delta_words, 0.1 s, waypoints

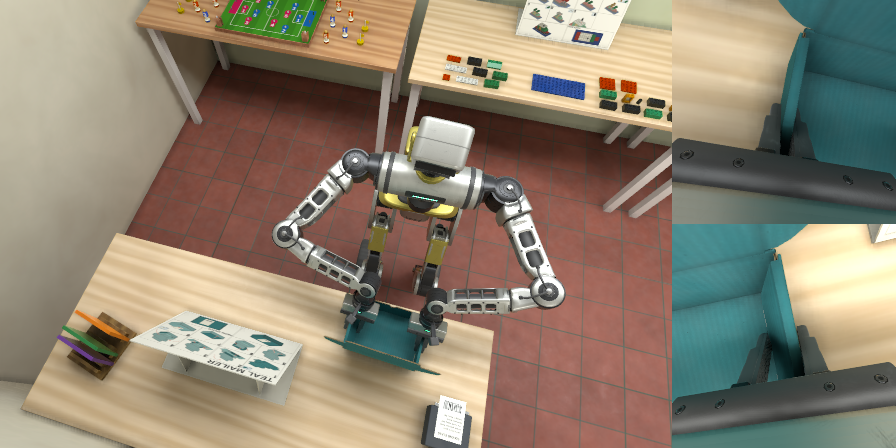R 21 1374 286, -24 88 -40, -94 -11 31, 32. L 233 1372 218, -15 86 -49, -95 1 32, 9. Base. Camera 2188, -2 90 43, 100 2 0

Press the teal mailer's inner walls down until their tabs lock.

R left 5 down 3 near 2 tipnear 2 tipleft 2 close 10 L left 1 down 2 away 1 cw 1 close 9 B500500500
